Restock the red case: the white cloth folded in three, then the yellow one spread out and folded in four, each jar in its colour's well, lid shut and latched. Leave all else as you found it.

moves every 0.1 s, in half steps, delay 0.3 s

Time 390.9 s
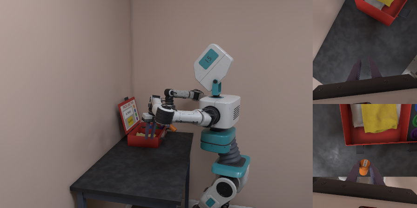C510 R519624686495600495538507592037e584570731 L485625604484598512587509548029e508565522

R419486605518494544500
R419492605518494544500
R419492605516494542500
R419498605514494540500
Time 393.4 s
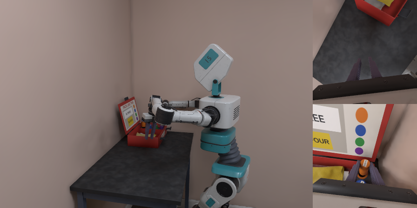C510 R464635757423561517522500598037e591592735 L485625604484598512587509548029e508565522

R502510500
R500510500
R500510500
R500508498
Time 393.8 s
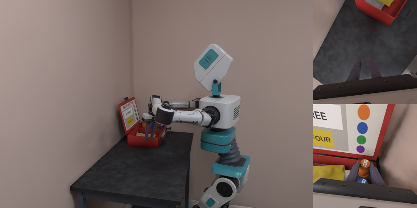C510 R465637756423561517522500598037e592593736 L485625604484598512587509548029e508565522

hold
hold
R502514500
R502524500
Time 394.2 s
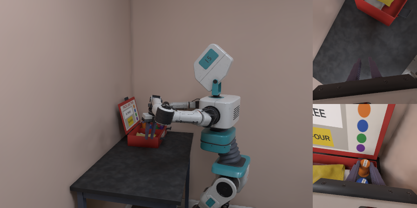C510 R465638756422561517522500598037e592593735 L485625604484598512587509548029e508565522

R502538498
R500534498
R502528498
R502522498
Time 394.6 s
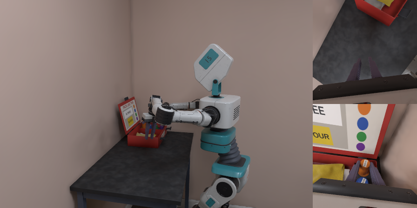C510 R465642756423561517522500598037e591595735 L485625604484598512587509548029e508565522

R502514498
hold
hold
hold
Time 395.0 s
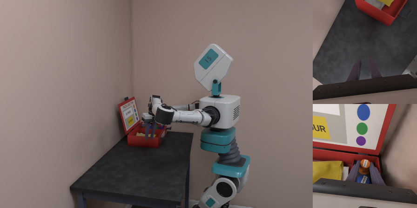C510 R465647756422561517522500598037e591597734 L485625604484598512587509548029e508565522

R500500500500500500500
hold
hold
hold
R500498500500500500511
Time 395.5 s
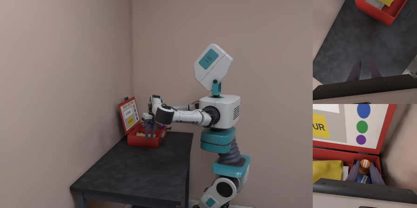C510 R465648756422561517522500598037e591598734 L485625604484598512587509548029e508565522

hold
hold
hold
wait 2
R502490500 L490486504502492502508
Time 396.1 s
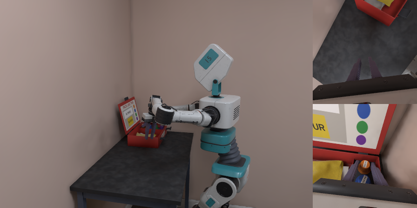C510 R465648756422561517522500598048e591597734 L485625604484598512587509548029e508565522

R502476498500500498500 L476468508506482506524
R500454492 L456444512510468510500
R498434484498500500505 L440424517514456514534
R500422466498500498500 L430408521516450516500
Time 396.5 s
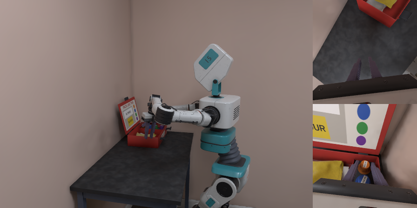C510 R465645756423561517522500598048e591596734 L482622605481597513584509554037e507564522

R504422448500500496503 L424404523516446518516
R523436428500498492500 L420406523516444520500e492452540
R547456416498496486492 L416412523516444522508
R569476409498494480500 L408422523512444524500
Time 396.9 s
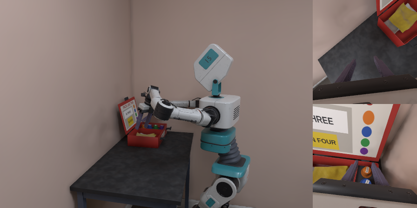C510 R465629749424562517522500598053e592589736 L468603609465593514557509582087e506558528

R585490403498494476489 L398436523508442524504
R591498403496494476500e524470514 L392446525506442526500
R593498403496492474494 L390454525504444528504
R595498403496492474500 L396458523504448526500
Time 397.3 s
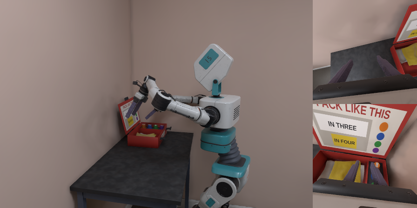C510 R479622729432572514518498598039e597583740 L447586614447585503515506599099e503548542

R595498401496494474500 L406462521502454524500
R593502401498494474500 L432470515502466520500
R593504401500492472500 L456482510500478514500
R595506401500492472500 L478492502500490508500
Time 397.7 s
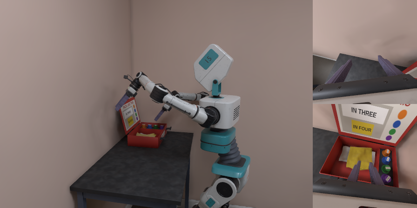C510 R500622708444583510514497599033e600578741 L425576619436575481475502597103e501544566

R595510401500494474497e468476482 L492500502500498504500
R595510401502494474500
R595510403502494472500
R591510407500494474500
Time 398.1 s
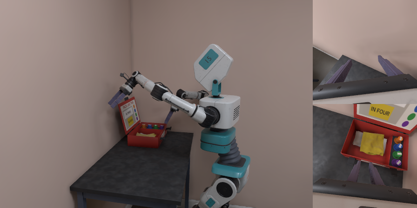C510 R520623687460591508508495600033e595573739 L419573620434571475464500593103e501544575

R583510415500494476500
R563506435500494482500
R542504458500496488500
R522504478 L500500500
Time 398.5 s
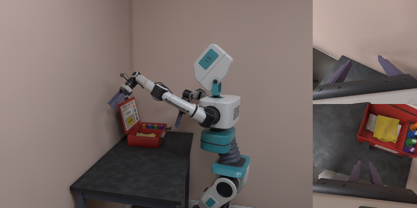C510 R540625668476597509503492600030e584570731 L419573620434571475464500593103e501544574

R506502492
hold
hold
B500500499
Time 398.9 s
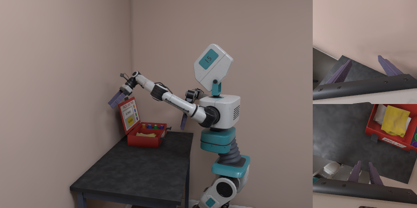C510 R545625663481598509501491600030e580569728 L419573620434571475465500594103e501544574

B500500493
B500500481
B500500467
L502498504 B500500454
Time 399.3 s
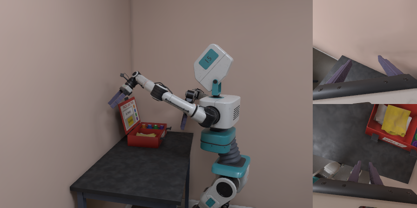C510 R546625663481598509502492600030e581569728 L419573621433571476465500594103e501544575

R502500502 L502500504 B500500443
L502500504 B500500435
B500500430
L500500502 B500500428
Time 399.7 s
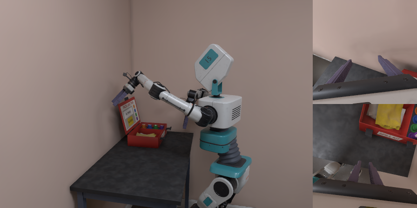C510 R553625671482598511515492599030e597569731 L422573647431571485478500598103e497544590

B500500428
B500500430
B500500435
B500500444
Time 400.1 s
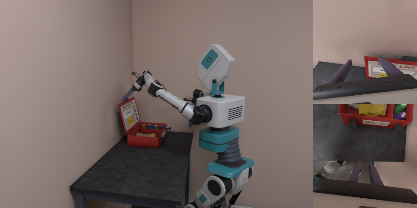C510 R568625682485598514536492593030e624569731 L435574688429571500500500600103e495544616

B500500455
L498500498 B500500467
B500500480
R498500500 L498500496
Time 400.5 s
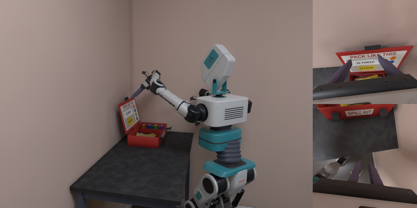C510 R581625689488598517552492585030e644569727 L451573718430571512517500599103e498544636

L496500496
hold
hold
R500500500
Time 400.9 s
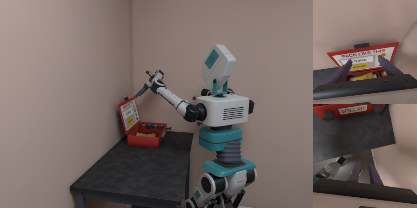C510 R583625690488598517555492583030e648569726 L454573722431570515521500598103e498544640

hold
hold
L474490504
L446482510
L436480511
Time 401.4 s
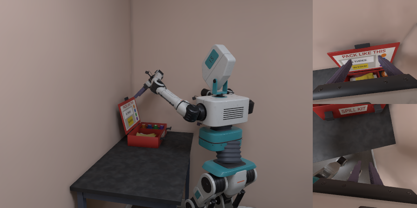C510 R583625690488598517555492583030e648569726 L454573722431571515521500598103e498544639

L440482513
L458488508
L480496504
hold
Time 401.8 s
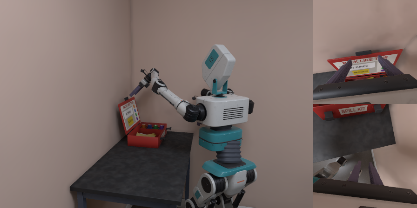C510 R583625690488598517555492583030e648569726 L442569725431571514520500598103e502545645

hold
hold
L488508500
L474520500
L464534502
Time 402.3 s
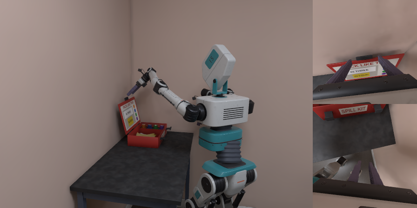C510 R583625690488598517555492583030e648569726 L439569725431571515521500598103e503546646

L462540504500500500497
L468536504
L478526504
L490512502
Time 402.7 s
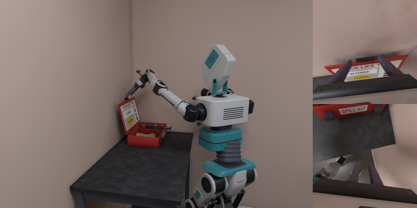C510 R583625690488598517555492583030e648569726 L433574725431571515521500598103e502550647

hold
L500500500
L500500500500500500494
hold
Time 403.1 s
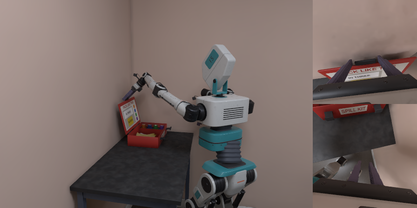C510 R583625690488598517555492583030e648569726 L429579726431571515521500598100e502552648

L500500500500500500494
hold
L500500500500500500494
hold
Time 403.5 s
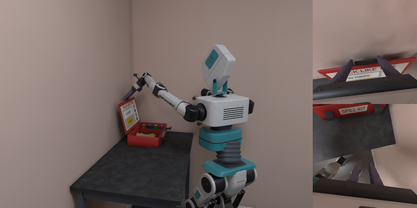C510 R583625690488598517555492583030e648569726 L429579726431571515521500598088e502552648

L500500500500500500494
hold
hold
hold
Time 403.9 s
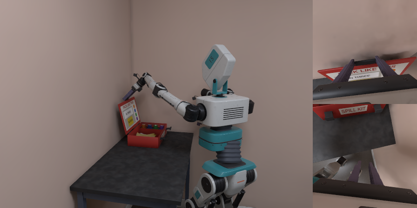C510 R583625690488598517555492583030e648569726 L429579726431571515521500598080e502552648

L500500498500500500494
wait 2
L514498496500500498500
L534494492498500496500
L562492485498500492500
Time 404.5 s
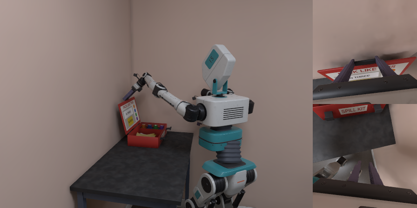C510 R583625690488598517555492583030e648569726 L429579726431570515521500598080e502552648

L586494481498500490500
L598500477498502488500
L602508477498500488500
L602516477498500486500
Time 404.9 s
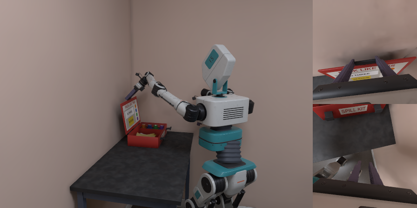C510 R583625690488598517555492583030e648569726 L439577724432572514520500598080e498548642

L604524477498500486500
L600534477498498486500
L598540477498496486500
L594550477498498486500
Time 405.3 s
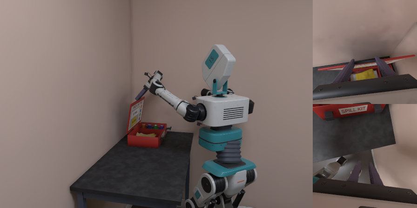C510 R583625690488598517555492583030e648569726 L462579719438577514522500598080e496545637

L590556479498500486500e496508500
L584564479498498486500e496512504
L578570481498498486500e496518508
L572578481498500488500
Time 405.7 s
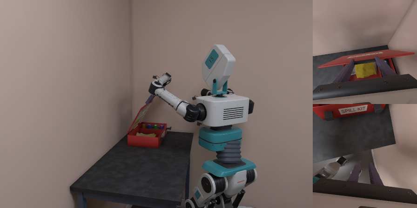C510 R583625690488598517555492583030e648569726 L483589715443582512522501598080e495546637

L568586483498500488500
L558592485496500486500
L550596488498500486500
L540602490498500486500
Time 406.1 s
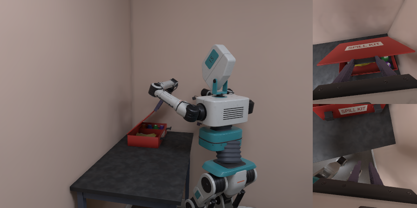C510 R583625690488598517555492583030e648569726 L499604712450586511521500598080e495551640

L532602490496502488500
L520590492498500490500
L512576494498500490500
L506554496500500492500
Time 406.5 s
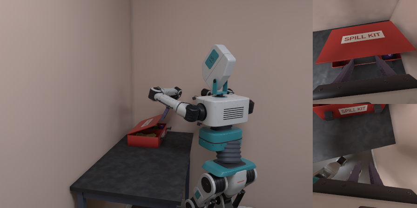C510 R583625690488598517555492583030e648569726 L510624709456589509520500598080e494560644

L502538498
L500528498500500496500
L500522498
L500516498500500496500
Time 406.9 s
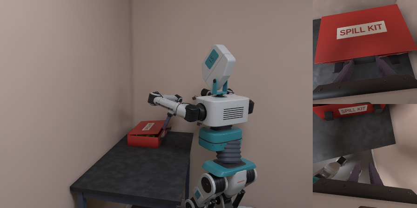C510 R583625690488598517555492583030e648569726 L513639709461592508520500598080e493567645

L500512498
hold
hold
hold
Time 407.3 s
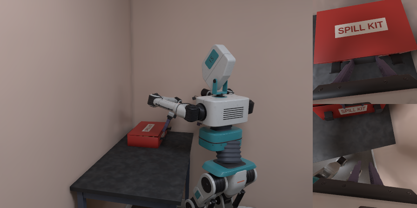C510 R583625690488598517555492583030e648569726 L513643708463592508521500598080e492569645

L500500500500500500500
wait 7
L500500500500500500490
hold
L500500500500500500516
hold
hold
hold
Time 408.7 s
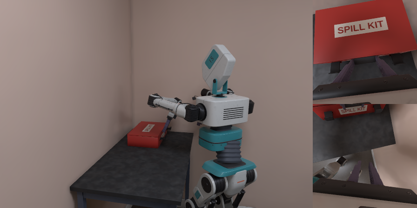C510 R583625690488598517555492583030e648569726 L513644708463592508521500598080e492569645

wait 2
L502498502
L508488498
L516478490500500500484
L524476474
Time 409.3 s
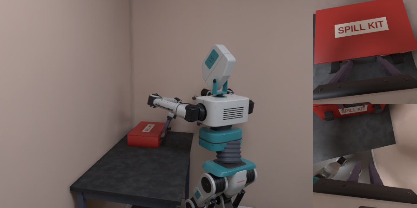C510 R583625690488598517555492583030e648569726 L513644708463592508520500598096e492569645

L526482454500500502460
L519500426500500504460
L511516406500500504460
L511526394500500504460
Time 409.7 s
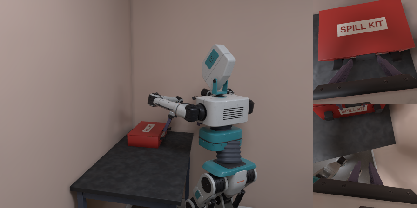C510 R583625690488598517555492583030e648569726 L517639704462592508521500598096e492566643

L513532396500500504460e476510466
L507540414498500502460e480512472
L499544438498500500460
L488540468498500500460
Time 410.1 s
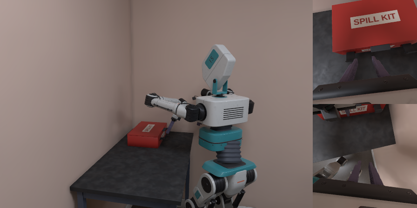C510 R583625690488598517555492583030e648569726 L520643683459591510521499598056e486568635

L478528490498500500480
L478504500
L480480504
L478468506
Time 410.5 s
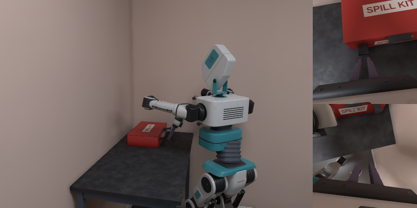C510 R583625690488598517555492583030e648569726 L519651672459591510522499598007e483572631

L474468506
L468474508
L466482508
L468490506
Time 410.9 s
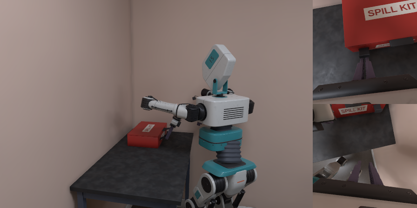C510 R583625690488598517555492583030e648569726 L516647673460591509522500598007e481569626

L474496506
L482504504
L490506502
hold
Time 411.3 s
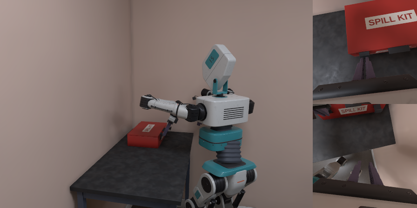C510 R583625690488598517555492583030e648569726 L510642674459591509522500598007e480567622

hold
L500498502
L514490502
L534484516504500502500
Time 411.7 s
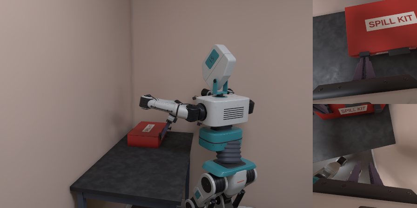C510 R583625690488598517555492583030e648569726 L510642674459591509522500598007e479567621

L546482536506500502500e529480556
L547494568510498502500
L543506594512498502500
L541514608514500502500
